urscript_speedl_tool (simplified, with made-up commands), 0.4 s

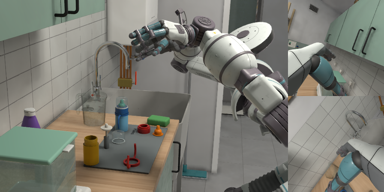R 19 389 1947, -72 32 -62, -56 25 79, 119, tips 21 -14 152, 30 130 154, 6 130 155. L -15 230 1334, -90 43 -10, 10 43 90, 119, tips 21 14 152, 30 -130 154, 6 -130 154. Base. Camera 712, 1 29 96, 100 -2 0

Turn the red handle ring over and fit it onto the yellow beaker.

right: speedl(in_tool([0.000, 0.000, 0.000, 0.00, 0.00, 0.00]), a=5)
right: rq_move(0)
right: set_thumb([0.000, 0.000, 0.000])
right: set_index([0.000, 0.000, 0.000])
right: set_middle([0.000, 0.000, 0.000])
left: speedl(in_tool([0.000, 0.000, 0.000, 0.00, 0.00, 0.00]), a=5)
left: rq_move(0)
left: set_thumb([0.000, 0.000, 0.000])
left: set_index([0.000, 0.000, 0.000])
left: set_middle([0.000, 0.000, 0.000])
set_base([0.024, 0.115, 0.122])
